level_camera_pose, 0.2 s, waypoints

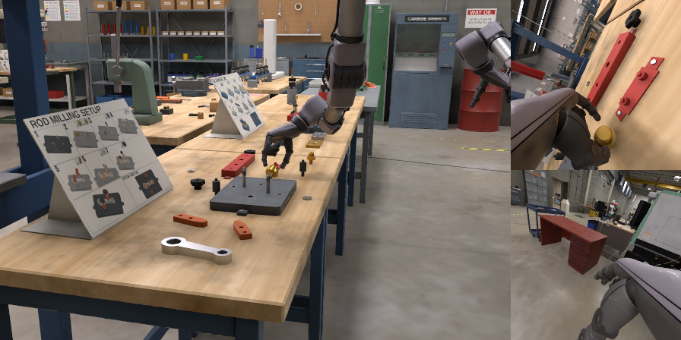R 749 199 1623, 6 94 34, 100 -7 0, 96, tips 15 -12 123, 26 105 124, 5 106 125, -16 106 122, -40 102 103. L 60 395 1606, -21 90 -39, 94 8 -32, 28, tips 15 -17 124, 23 -76 125, 5 -44 74, -11 -40 66, -27 -38 59. Base. Camera 440, 0 25 97, 100 0 0
R687550656506594534600493500096t500500500i500500500m500500500r500500500l500500500 L515599651479590461594508468028t500500500i500500500m500500500r500500500l500500500 B500500500

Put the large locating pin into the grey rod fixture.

L515601651479590461594508467028
